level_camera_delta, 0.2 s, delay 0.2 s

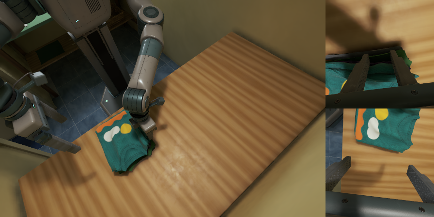R -362 455 175, 8 100 -2, 62 -6 -78, 128. L -148 673 247, -6 100 -5, 60 0 -80, 48. Base. Camera 1540, -10 87 48, 99 11 0

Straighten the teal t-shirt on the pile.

L495499495 B500500500
